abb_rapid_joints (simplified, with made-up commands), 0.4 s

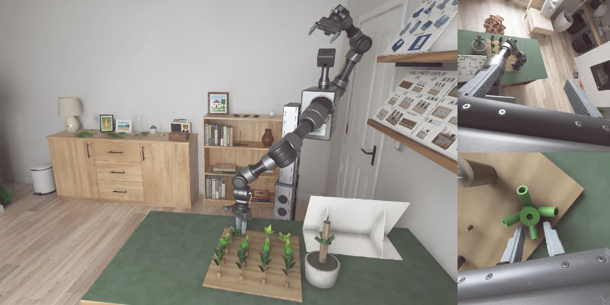R joints -27 64 -118 70 53 -11 37, -215 -594 827, 0 0 -100, -85 53 0, 33. L joints 154 -6 -38 77 -58 44 159, 29 -176 1772, -32 -74 -59, -93 13 35, 110. Torso joints 932. Base. Camera 248 -1785 1627, -39 87 -29, 91 41 1
T_ROB_R: MoveAbsJ [-27.3,64.4,-117.9,69.6,52.6,-10.7,36.7], v10, fine, tool0;
T_ROB_R: g_MoveTo 32.9;
T_ROB_L: MoveAbsJ [153.9,-6.3,-38.3,76.9,-58.4,43.8,158.5], v10, fine, tool0;
T_ROB_L: g_MoveTo 110.0;
Set_torso [931.5];
Set_base [0.0,0.0,0.0];

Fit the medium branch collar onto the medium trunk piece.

T_ROB_R: MoveAbsJ [-27.4,64.4,-117.8,69.7,52.6,-10.6,37.2], v10, fine, tool0;
T_ROB_R: g_MoveTo 0.0;
